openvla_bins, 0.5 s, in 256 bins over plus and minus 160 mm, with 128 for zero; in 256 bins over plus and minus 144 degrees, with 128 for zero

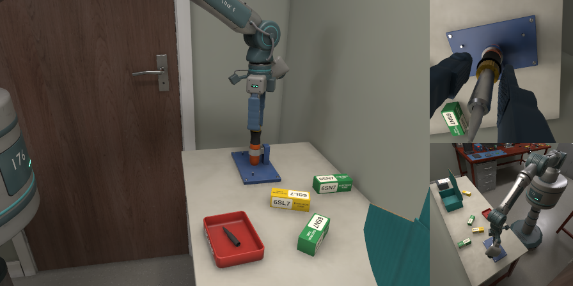R 125 -62 921, 1 91 42, 32 -40 86, 37. Camera 478, -1 -91 -42

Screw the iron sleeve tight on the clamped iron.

117 133 126 127 82 107 105
